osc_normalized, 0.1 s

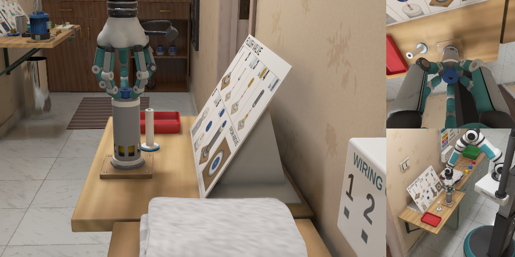R 461 193 921, 0 0 -100, -79 -61 0, 42, tips 0 -29 147, 27 -9 147, 17 23 147, -17 24 147, -28 -9 146. Camera 758 -690 1157, -16 93 -33, 98 18 2

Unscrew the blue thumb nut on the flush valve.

[0.003, 0.003, -0.002, 0.000, 0.000, 0.000, 0.47, 0.000, 0.000, 0.000, 0.000, 0.000, 0.000, 0.000, 0.000, 0.000, 0.000, 0.000, 0.000, 0.000, 0.000, 0.000]
